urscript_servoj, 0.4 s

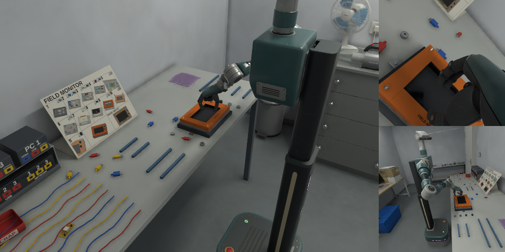R joints 27 61 -66 132 15 -63 61, 391 -131 904, 1 0 -100, 97 25 1, 43, tips 15 18 124, 23 76 125, 6 76 125, -10 41 66, -21 39 60. Torso joints 802. Base. Camera -233 1048 1715, 44 -70 -57, -85 -52 -2
servoj([0.4729, 1.0637, -1.1462, 2.2961, 0.2618, -1.0980, 1.0729])
rq_move(140)
set_thumb([0.015, 0.018, 0.124])
set_index([0.023, 0.076, 0.125])
set_middle([0.006, 0.076, 0.125])
set_ring([-0.010, 0.041, 0.066])
set_little([-0.021, 0.039, 0.060])
set_torso([0.802])
set_base([0.000, 0.000, 0.0000])

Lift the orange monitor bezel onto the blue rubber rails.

servoj([0.3255, 1.1048, -1.1202, 2.3263, 0.0893, -1.1975, 1.3358])
rq_move(139)
set_ring([-0.010, 0.041, 0.065])
set_little([-0.021, 0.039, 0.059])
set_base([0.000, 0.000, 0.0001])
